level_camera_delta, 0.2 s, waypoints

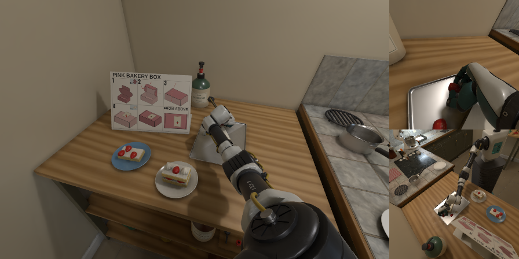R 170 585 768, -21 89 39, 84 -4 54, 10, tips 18 27 106, 18 61 108, 7 44 70, -10 41 62, -22 40 56. Base. Head -45 37. Camera 1446, 2 64 77, 100 -3 0

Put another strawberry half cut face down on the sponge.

R499485500500499500498t500500500i500497499m500500501r500499501l500500500 B500500500 E500500
